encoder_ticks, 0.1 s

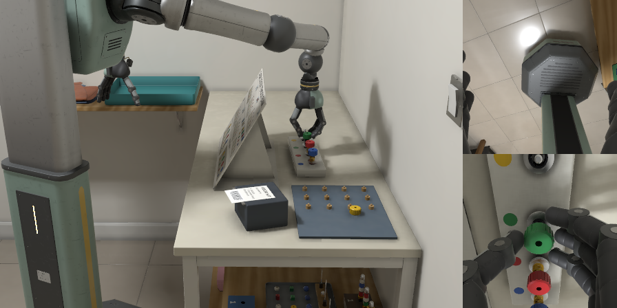R joints 60 56 -67 60 -80 -13 149, 547 -511 83, 0 0 -100, 51 -86 0, 28, tips 0 -24 146, 23 14 145, 0 22 147, -23 15 146. L joints 95 36 -116 113 -67 -5 -105, 454 171 137, 0 0 -100, 0 -100 0, 126, tips 0 76 145, 23 -74 147, 0 -74 147, -23 -74 147. Torso joints 833. Base. Camera -1171 -1074 721, 83 41 -37, 44 -90 -1
2734,2680,1289,2726,1139,1898,3745,28,0,-24,146,23,14,145,0,22,147,-23,15,146,3129,2457,729,3330,1284,1992,852,126,0,76,145,23,-74,147,0,-74,147,-23,-74,147,833,0,0,2048

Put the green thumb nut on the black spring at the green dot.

2763,2688,1229,2733,1158,1929,3462,31,0,-26,145,23,18,145,0,25,147,-23,18,146,3129,2457,729,3331,1283,1992,852,126,0,76,145,23,-74,147,0,-74,147,-23,-74,147,833,0,0,2048
